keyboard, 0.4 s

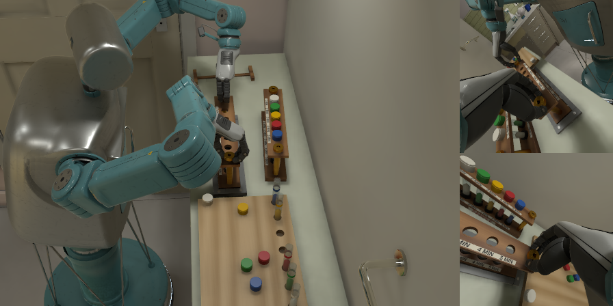R 2 940 912, -1 100 0, 98 1 -20, 20, tips 15 30 124, 22 65 125, 4 65 125. L -14 939 1159, 0 100 1, 3 -1 100, 21, tips 16 -30 124, 21 -66 125, 4 -66 125. Base. Camera 1066, 0 72 70, 100 0 0

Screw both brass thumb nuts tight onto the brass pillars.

R> s1 e44 x15 L> d1 e44 x15
